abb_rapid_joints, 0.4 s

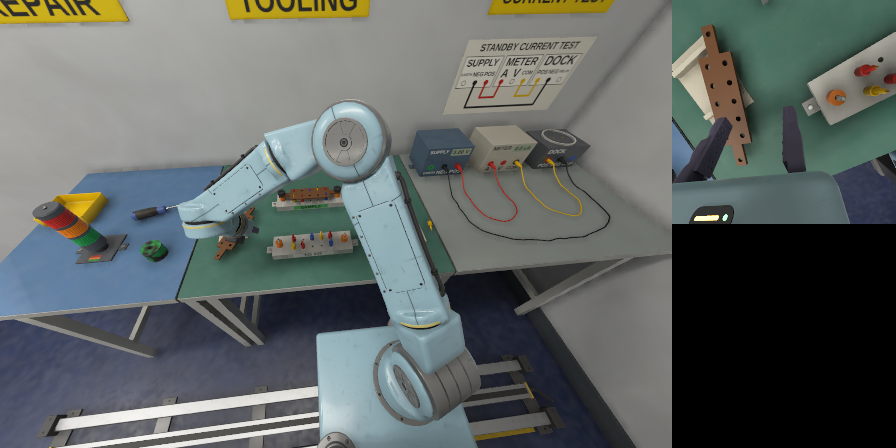R joints -21 39 51 105 -92 81 -80, 433 371 87, 49 -17 -85, -33 -94 0, 60. Torso joints 352. Base. Camera 17 177 585, 64 -6 -77, -10 -100 0
MoveAbsJ [-20.6,38.7,51.0,104.9,-92.1,80.7,-80.0], vmax, fine, tool0;
g_MoveTo 60.2;
Set_torso [351.7];
Set_base [0.0,0.0,0.0];

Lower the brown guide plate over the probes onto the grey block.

MoveAbsJ [-31.3,43.6,45.6,94.0,-96.4,87.8,-81.8], vmax, fine, tool0;
g_MoveTo 64.0;
Set_base [0.0,0.2,0.0];
